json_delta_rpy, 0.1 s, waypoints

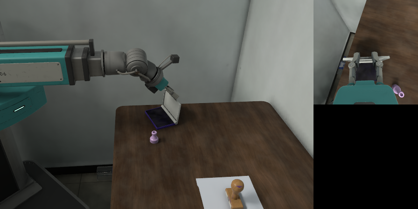R 474 501 100, 31 62 -72, 89 -45 0, 28. Camera 960 -188 610, -53 65 -55, 77 64 2

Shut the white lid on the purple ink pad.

{"arm": {"position": {"x": -1.8, "y": -3.0, "z": -2.2}, "rotation": {"roll": -0.2, "pitch": 0.1, "yaw": 0.0}, "grip": 0.38}}
